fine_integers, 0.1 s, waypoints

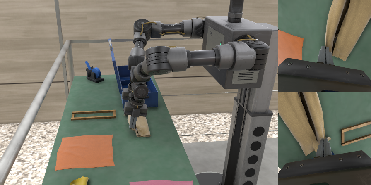R 541 -119 49, 18 -10 -98, 98 1 18, 1. L 542 59 46, 19 -1 -98, -98 0 -19, 1. Base. Camera 637 1274 786, -10 -91 -41, -99 11 0
54079,-11876,4896,20802,20771,918,78,54179,5930,4641,-21270,21222,-2147,146,0,0,0

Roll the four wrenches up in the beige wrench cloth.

52619,-11881,6184,20497,20395,1610,0,52964,6031,5585,-21067,20980,-2961,0,0,0,-5
